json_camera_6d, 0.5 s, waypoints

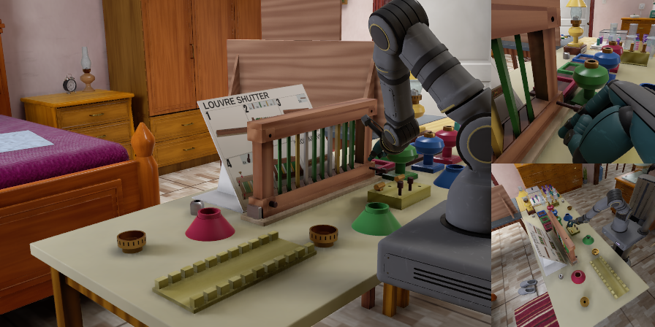R 333 -12 1491, -47 56 69, 68 -28 68, 0, tips 17 37 67, 15 38 104, 5 37 62. Base. Camera 479, -3 -97 -25
{"arm": {"position": [0.333, -0.012, 1.491], "rotation": [-0.569, -0.784, 0.249, 0.678, -0.275, 0.682], "gripper": 0.000, "thumb": [0.017, 0.037, 0.067], "index": [0.015, 0.038, 0.104], "middle": [0.005, 0.037, 0.062]}, "base": [0.000, 0.000, 0.000]}

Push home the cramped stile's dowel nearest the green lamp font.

{"arm": {"position": [0.414, 0.022, 1.576], "rotation": [-0.590, -0.734, 0.337, 0.665, -0.205, 0.718], "gripper": 0.000, "thumb": [0.018, 0.037, 0.068], "index": [0.015, 0.040, 0.104], "middle": [0.005, 0.037, 0.062]}, "base": [0.000, 0.000, 0.000]}
